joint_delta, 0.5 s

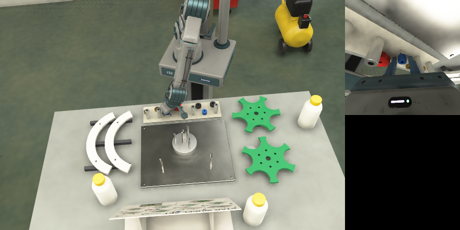R joints -32 35 -23 125 -8 39 -43, 414 11 15, -19 -35 -91, 88 -48 0, 32. Torso joints 550. Base. Camera 1306 450 1259, -56 -26 -79, -34 94 -7

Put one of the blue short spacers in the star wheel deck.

R493460492500489539499468 B500500500
